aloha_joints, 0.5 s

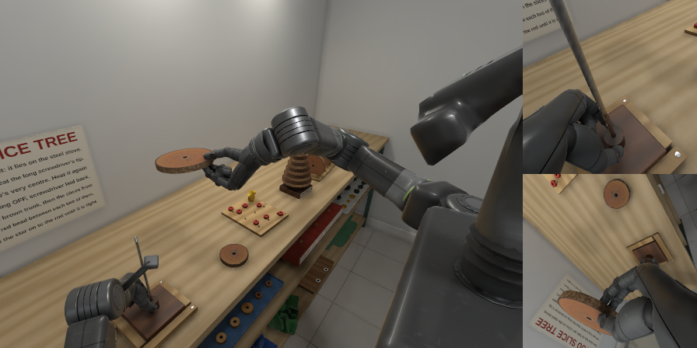R joints 97 32 -64 121 56 -95 -115, 513 -69 385, 97 25 0, 0 -1 -100, 8, tips 16 35 124, 23 58 125, 7 57 125, -10 43 56, -22 42 51. L joints 50 31 -41 89 58 -65 29, 568 108 57, -13 -39 -91, -97 26 3, 14, tips 15 -26 124, 15 -66 126, 6 -45 62, -10 -43 56, -22 -41 51. Torso joints 266. Base. Camera 91 305 646, 53 -71 -46, -80 -60 2
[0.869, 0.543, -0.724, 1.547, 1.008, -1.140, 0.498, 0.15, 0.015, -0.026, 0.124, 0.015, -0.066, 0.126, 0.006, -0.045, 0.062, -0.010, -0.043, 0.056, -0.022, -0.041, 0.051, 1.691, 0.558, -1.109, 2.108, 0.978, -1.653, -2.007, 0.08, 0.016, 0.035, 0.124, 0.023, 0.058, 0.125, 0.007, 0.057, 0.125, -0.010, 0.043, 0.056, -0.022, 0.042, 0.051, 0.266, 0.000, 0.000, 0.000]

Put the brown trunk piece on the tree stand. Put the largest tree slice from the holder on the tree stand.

[0.884, 0.561, -0.710, 1.560, 1.030, -1.163, 0.495, 0.24, 0.014, -0.019, 0.124, 0.015, -0.074, 0.126, 0.006, -0.044, 0.064, -0.010, -0.042, 0.057, -0.021, -0.041, 0.052, 1.689, 0.555, -1.112, 2.111, 0.972, -1.653, -2.002, 0.00, 0.019, 0.055, 0.116, 0.022, 0.047, 0.121, 0.006, 0.049, 0.122, -0.010, 0.043, 0.056, -0.021, 0.042, 0.051, 0.266, 0.000, 0.000, 0.000]
